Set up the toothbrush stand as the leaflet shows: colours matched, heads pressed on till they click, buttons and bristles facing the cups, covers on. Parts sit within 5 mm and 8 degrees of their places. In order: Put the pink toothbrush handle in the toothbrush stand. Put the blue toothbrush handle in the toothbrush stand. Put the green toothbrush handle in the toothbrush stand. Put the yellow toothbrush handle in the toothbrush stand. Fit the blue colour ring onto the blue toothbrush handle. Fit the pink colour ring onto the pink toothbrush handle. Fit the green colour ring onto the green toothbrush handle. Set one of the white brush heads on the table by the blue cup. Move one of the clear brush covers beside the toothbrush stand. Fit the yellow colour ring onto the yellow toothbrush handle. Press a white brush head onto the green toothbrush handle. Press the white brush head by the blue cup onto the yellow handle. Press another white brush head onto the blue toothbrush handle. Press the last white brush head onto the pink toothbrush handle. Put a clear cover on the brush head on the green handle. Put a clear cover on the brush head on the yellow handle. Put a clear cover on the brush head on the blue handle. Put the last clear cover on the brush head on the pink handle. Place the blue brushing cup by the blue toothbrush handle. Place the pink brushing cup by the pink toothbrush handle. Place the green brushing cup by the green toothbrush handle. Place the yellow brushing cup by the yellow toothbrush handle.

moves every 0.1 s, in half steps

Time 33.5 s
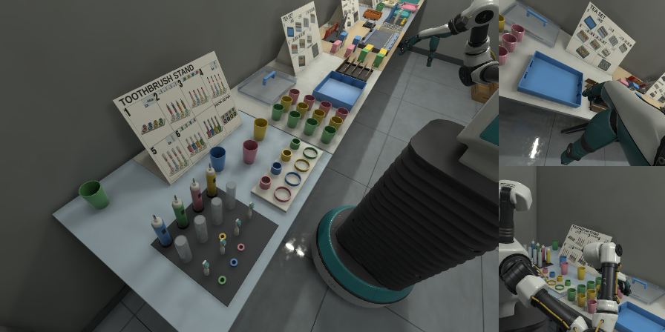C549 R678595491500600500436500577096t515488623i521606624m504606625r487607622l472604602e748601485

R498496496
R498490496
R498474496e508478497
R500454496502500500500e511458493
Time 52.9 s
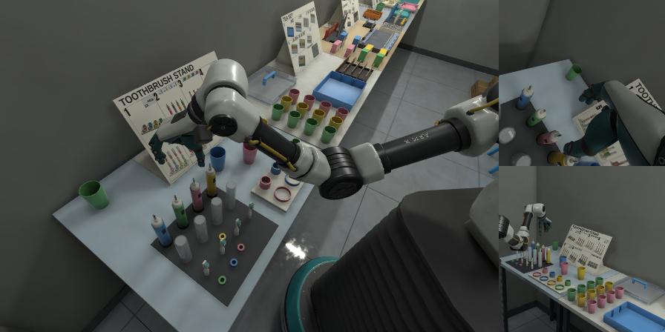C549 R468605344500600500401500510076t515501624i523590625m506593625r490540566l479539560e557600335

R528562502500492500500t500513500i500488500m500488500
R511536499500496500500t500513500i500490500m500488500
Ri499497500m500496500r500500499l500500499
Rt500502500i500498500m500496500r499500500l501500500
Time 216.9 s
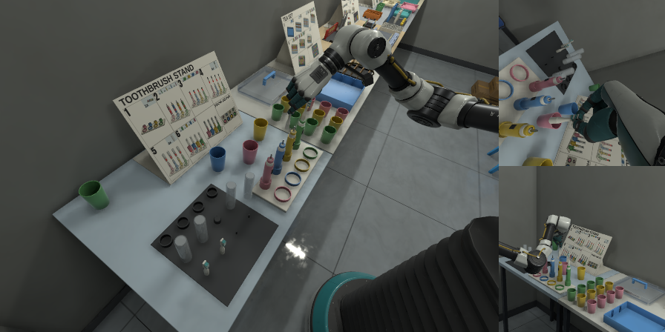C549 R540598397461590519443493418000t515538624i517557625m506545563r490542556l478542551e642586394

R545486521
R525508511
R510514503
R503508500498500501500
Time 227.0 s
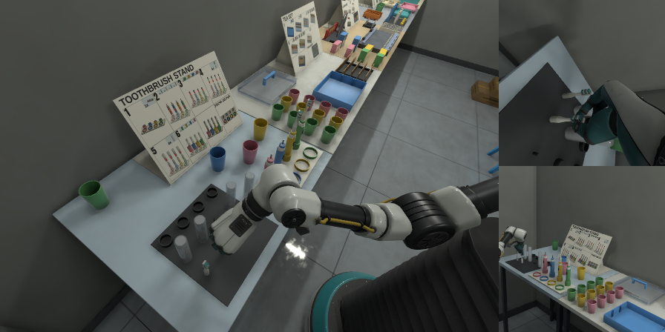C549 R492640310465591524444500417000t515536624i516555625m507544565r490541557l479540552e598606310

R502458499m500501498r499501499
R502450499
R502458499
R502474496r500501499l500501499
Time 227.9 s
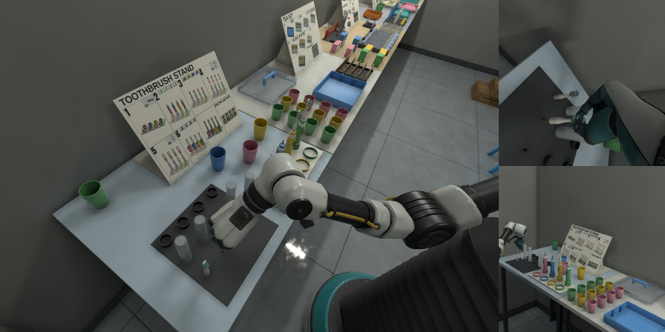C549 R493632310465591524444500417000t515536624i516555625m507545563r490542556l478542550e597604310

R554464550
R568454562498500501500
R578448572
R580446575497500500500
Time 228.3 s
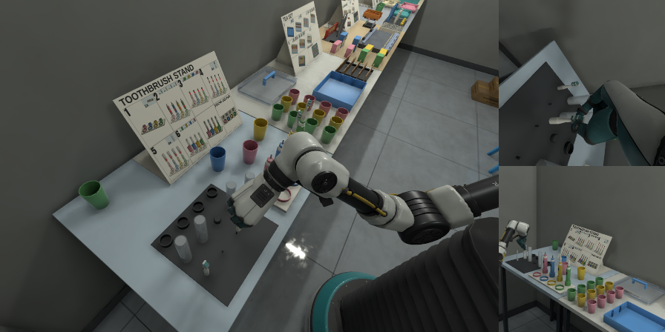C549 R502626320464590523444499417000t515536624i516555625m507545563r490542556l478542550e603612316

R577446578
R573446583
R568444586497500500500
R563444590
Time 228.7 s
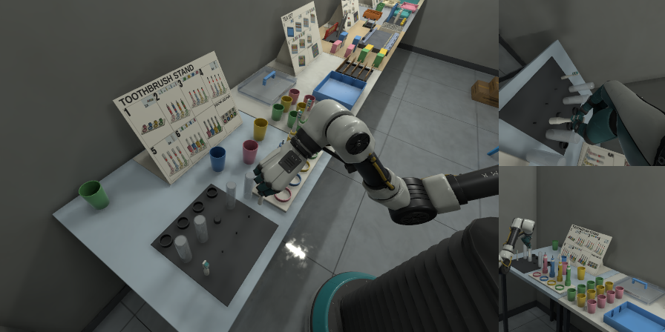C549 R518615337464590522444498417000t515536624i516555625m507545563r490542556l478542550e608616331

R557442595
R551442597497500500500
R542444598
R536444603
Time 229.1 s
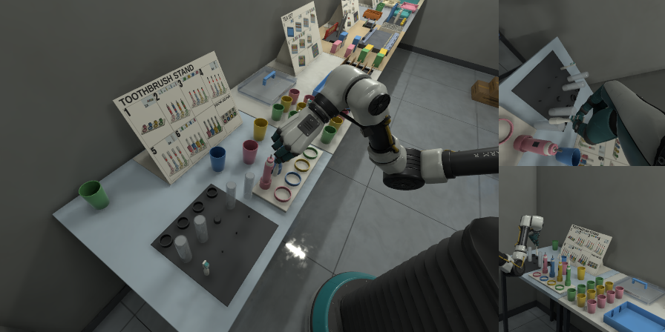C549 R526606352464591521444497417000t515536624i516555625m507545563r490542556l478542550e615612356

R531446604498500501500
R528448606
R528462599498500501500
R523476589497500500500
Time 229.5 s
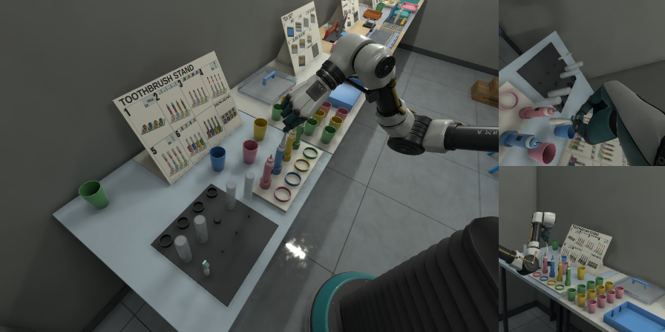C549 R532597375463591520444496417000t515536624i516555626m507545563r490542556l478542550e624600378

R518500561
R510516535498500501500
R504518509
hold
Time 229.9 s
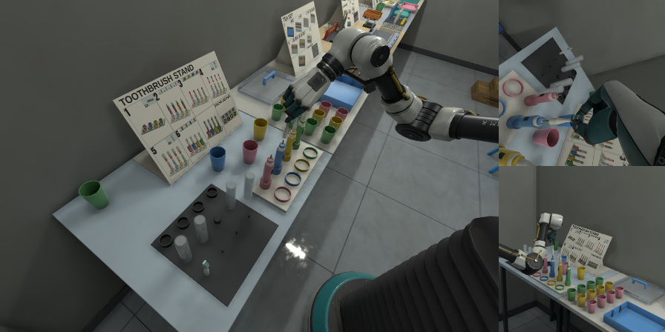C549 R535599383463591519444494418000t515536623i516555626m507545563r490542556l478542550e631596385

hold
hold
R502498499
R502500499498500501500
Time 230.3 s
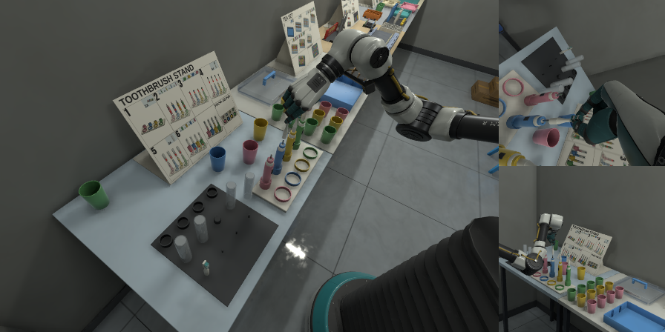C549 R534599384463591519444494418000t515536623i516555626m507545563r490542556l478542550e631596385

R503502498
R502502496498500501500
R502502496
R500502497
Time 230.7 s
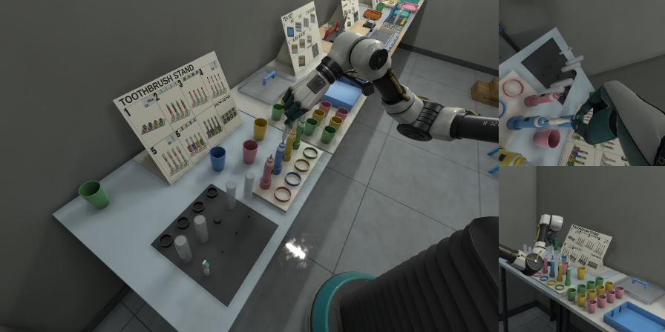C549 R535600383462591518444493418000t515536623i516555626m507545563r490542556l478542550e632596385

R502504499
R502504499
hold
R503500498
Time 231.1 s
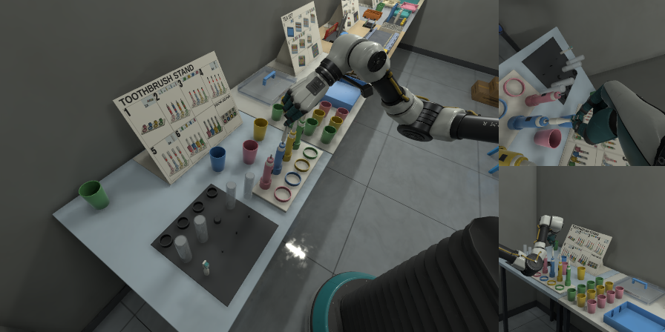C549 R534601383462591518444493418000t515536623i516555626m507545563r490542556l478542550e632596385

hold
hold
R500496497
hold
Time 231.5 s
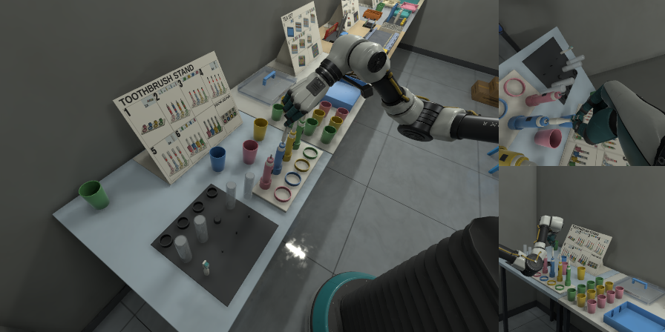C549 R535601383462591518444493418000t515536623i516555626m507545563r490542556l478542550e633596385

R500500497
R503506498
R503510498
R503510498
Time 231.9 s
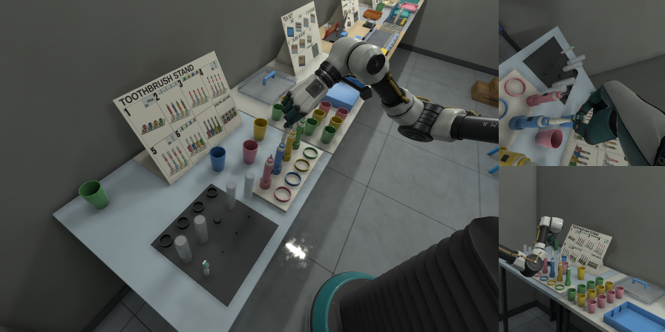C549 R535603383462591518444493418000t515536623i516555626m507545563r490542556l478542550e633597385

R502510499
R500512497
R500514497
R500514497
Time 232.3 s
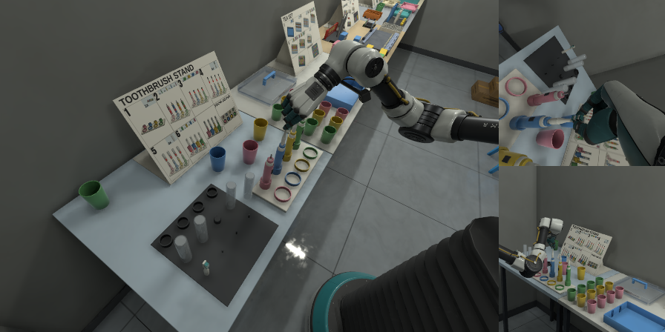C549 R535605383462591518444493418000t514536623i516556626m507545563r490542556l478542550e634598385

R502516499
R502516499t506527488i506470484r500501500
hold
hold
R500502500
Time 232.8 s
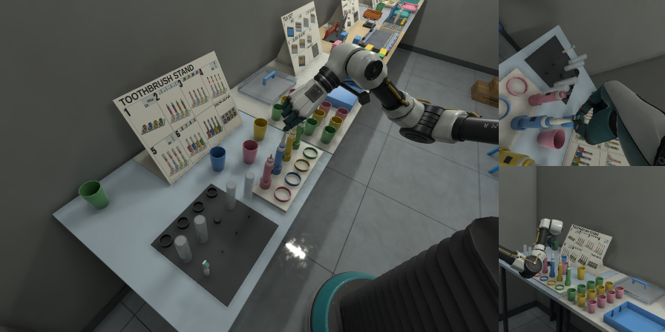C549 R535606383462591518444493418000t514537623i516556626m507545563r490543556l478542550e634598385

R500496500t505521492i504477489
R500496500t501507498i501492497
Rt499499500i499501500
Rt499497500i499503500
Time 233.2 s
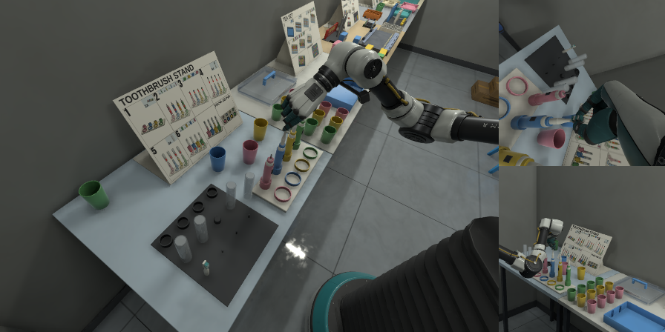C549 R535606384462591518444493418001t514535624i516557626m507545563r490543556l478542550e634598385

R502496496t500496500i500505500
Rt501493500i499508499m500498503r500498503l500498504
Rt501495500m500499504r500499503l500499503
Rt501498501i499503500m500499508r500498506l501498505
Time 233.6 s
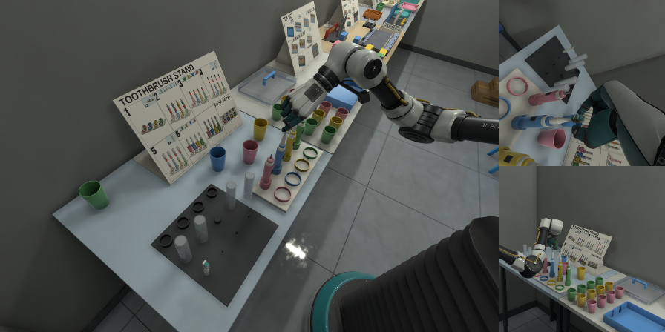C549 R535606383462591518444493418010t514529624i515564625m507544565r490542558l478540553e634598385

R500494497t501497500i500503500r500499504l501499503
R500480497t501498500m499500503
R500464497i500502500m499500502r500500502l500500502
R497450490m500500502r500500502
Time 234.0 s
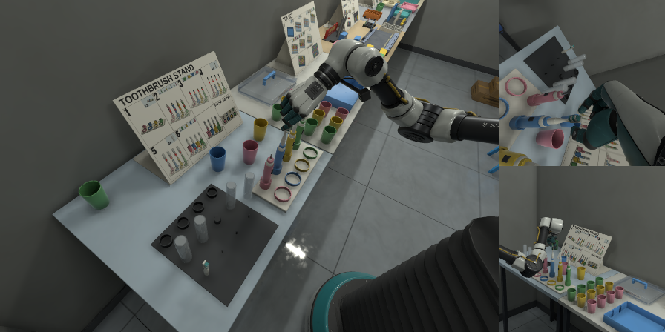C549 R534603383462591518444493418014t515526624i515567625m506543571r490541563l479539556e633597385

R491450477m500500502r500500502l500500502
R475468449m500500502r500500502
R458490422l500500502
R445510401502500499500l501500501
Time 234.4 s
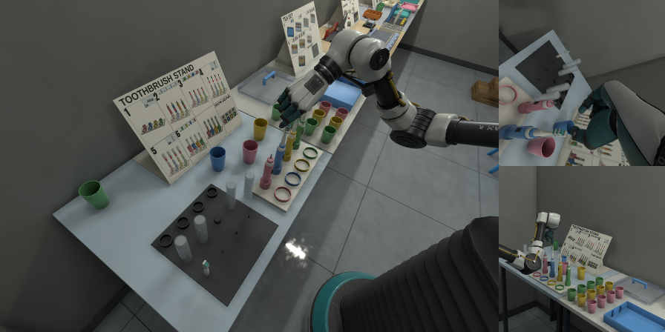C549 R531597378462591518444493418014t515526624i515568625m506543573r490541565l478539558e623600378

R440518395r500499501
R439526393503500498500
R443528395504500499500
R443530395
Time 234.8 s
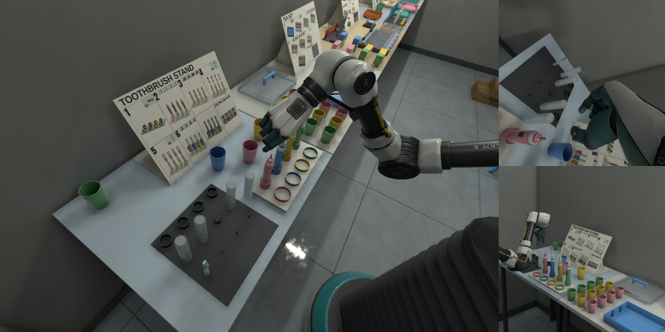C549 R520602359463591519444494417014t515526624i515568625m506543574r490540566l479539559e608607354

R442530394504500499500
R442532394
R442532394
R442532394503500500500
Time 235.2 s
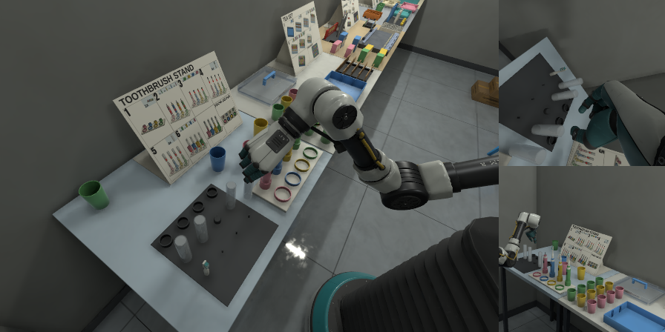C549 R507609337464591520444496417014t515526624i515568625m506543574r490540566l479539559e599607332

R442530397504498499500
R442530394
R442530397503500500500
R443534398503500500500
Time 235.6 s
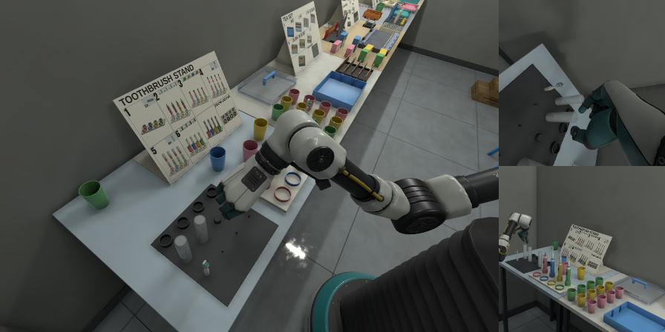C549 R496615318465591522444499417014t515526624i515568625m506543574r490540566l479539559e594602315

R444538400
R447544405503500500500
R452550414
R468552439
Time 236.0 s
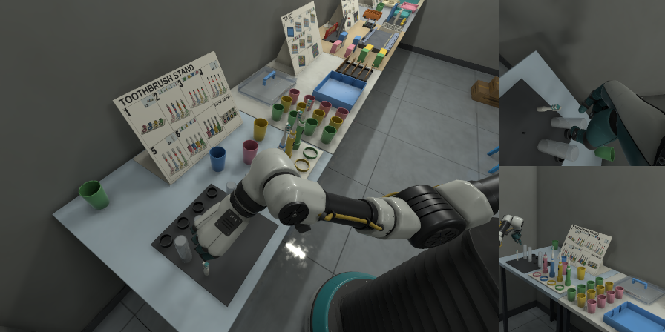C549 R487623302466591523445501417014t515526624i515568625m506543574r490540566l479539559e590593305

R484548467
R496530491
hold
hold
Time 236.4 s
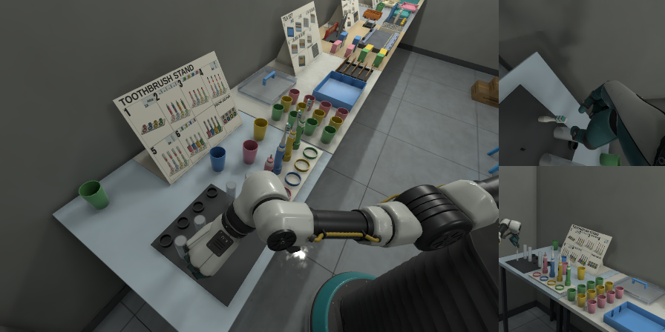C549 R483631296465591524444500417014t515526624i515568625m506543574r490540566l479539559e590591304

hold
hold
R503520498
R503542498
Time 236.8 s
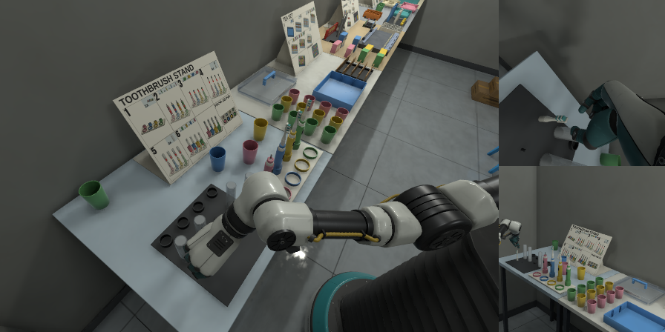C549 R483631296465591523444500417014t515526624i515568625m506543574r490540566l479539559e590591304

R503556498
R502546499501500502500
R502528499
hold
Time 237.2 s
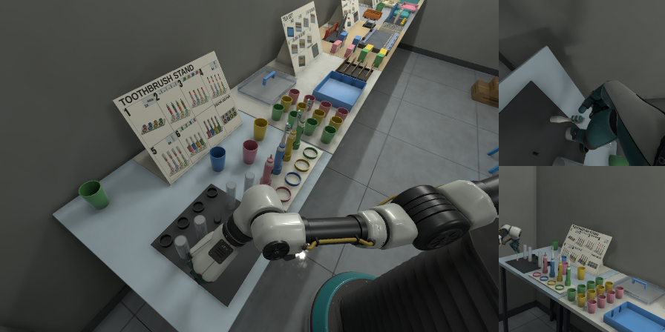C549 R483641296465591524444500417014t515526624i515568625m506543574r490540566l479539559e590592305

hold
Rt500504500i500495500
hold
Ri500495500
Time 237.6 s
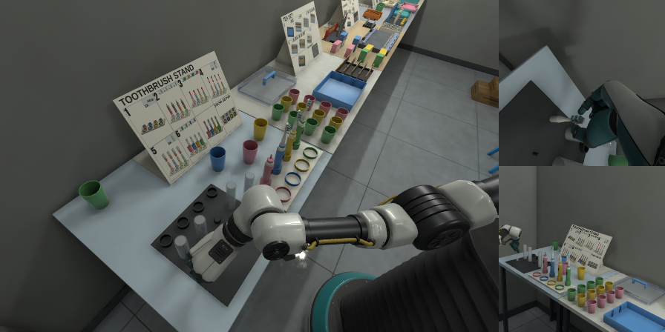C549 R483641296465591524444500417009t515530624i515564625m506543574r490540566l479539559e590592305

Rt500503500i500495500
Ri501495500
Rt500503500i501495500
Rt500503500i501495500
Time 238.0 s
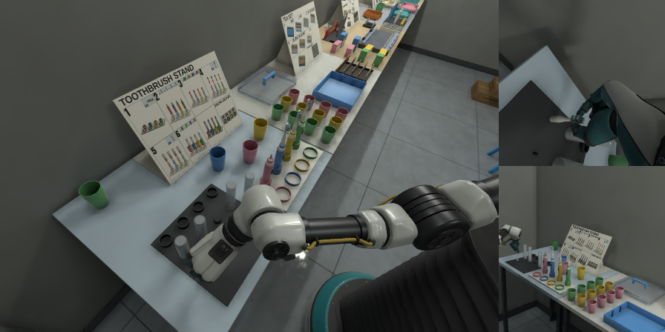C549 R483641296465591524444500417003t515533624i516558626m506543574r490540566l479539559e590592305

Rt500503500i500495500
Rt500503500
Rt501509497i502489496m500500499r500500499
Rt502521492i504479490m500500497r500500497l500500498
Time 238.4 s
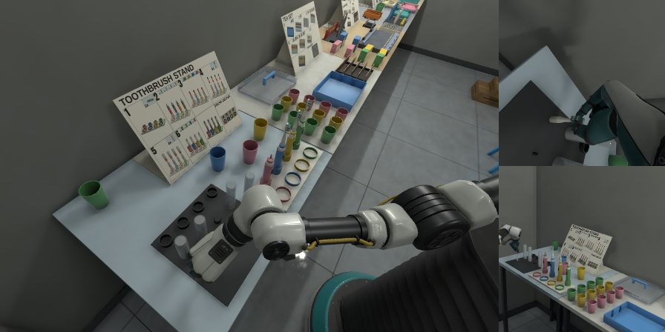C549 R483641296465591524444500417000t515534624i517555626m506543573r490540566l479539559e590592305

Rt503529486i506472484
Rt503529487i505473485m500500497r500500497l501500497
Rt503529487i505472485m500500497r500500497
Rt504529487m500500497r500500497l501500498
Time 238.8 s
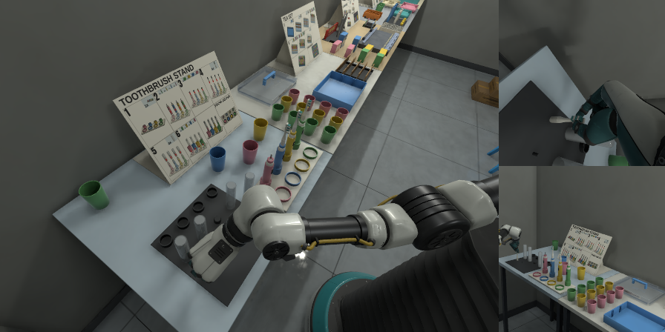C549 R483641296465591524444500417000t515535624i517554625m506543569r490540562l479539556e590592305

Rm500500497r500500497l500500498
hold
Rm500500497r500500497l500500498
hold
Rm500500497r500501498l500501498
R503496500
hold
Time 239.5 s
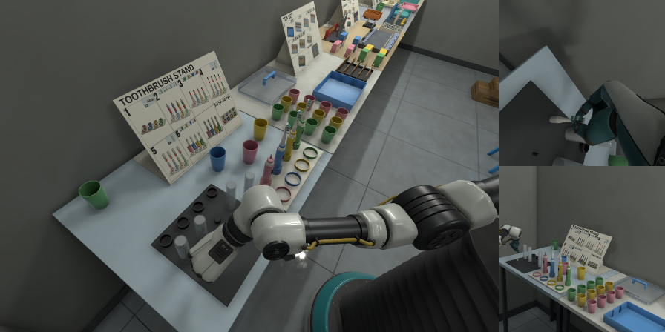C549 R483641296465591524444500417000t515535624i517554625m506544564r491540557l479540552e590592305

Rm500501499r499501499l500501499
hold
hold
R504480499r500502499l500501499
R503464498
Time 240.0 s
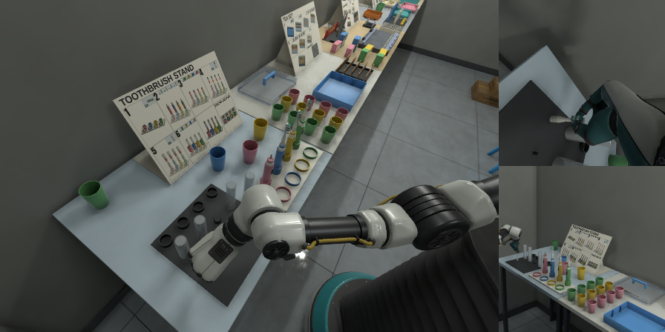C549 R483641297465591524444500417000t515535624i517555625m506545563r490542556l478541551e590592305

R503452498
R503452498
R503466498
hold
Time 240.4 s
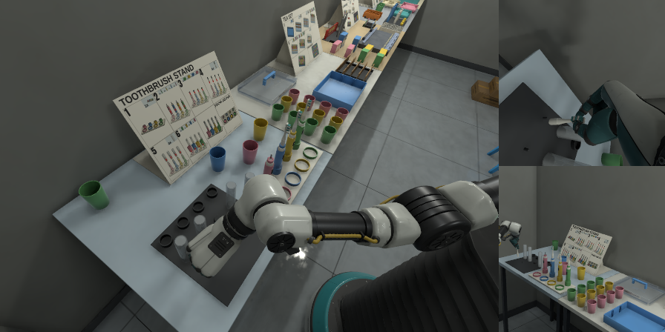C549 R483634297465590524444500417000t514535623i517554625m506545563r490543556l478542550e590592304

hold
hold
R509486513t506529487
R521476532
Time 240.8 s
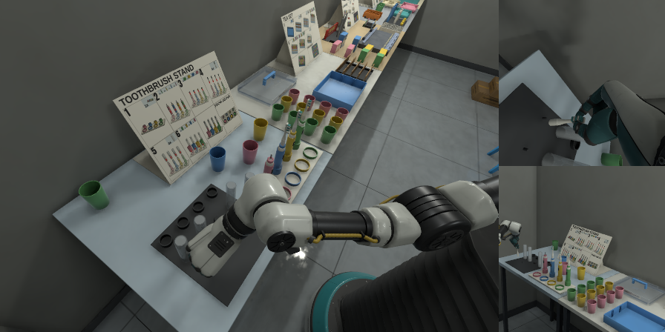C549 R483633297465591524444500417000t514535623i517554625m506545563r490543556l478542550e590592304

R536462556498500501500
R546456573
R553448585498500501500
R554446587497500500500
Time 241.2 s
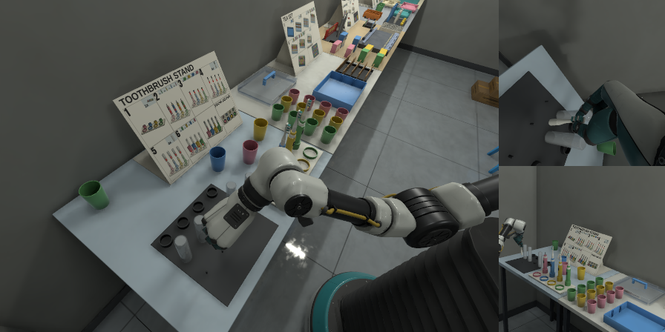C549 R491625310464590523444499417000t514535623i517554625m506545563r490543556l478542550e594601310

R555444589496502501500t507529487
R552444588
R552444588498502501500
R553444590497500500500
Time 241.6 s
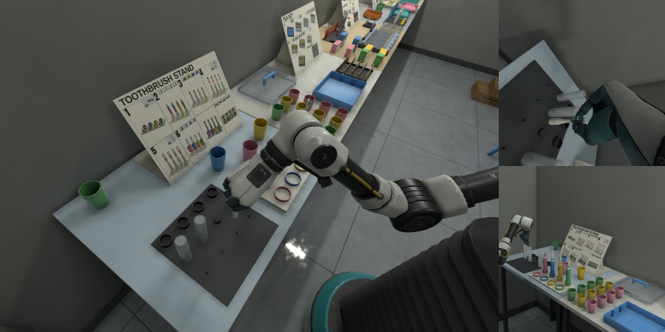C549 R500615326463590521444497417000t515535624i517554625m506545563r490543556l478542550e598606321

R553444590496500501500
R555446589
R555446589497502502500
R554446587
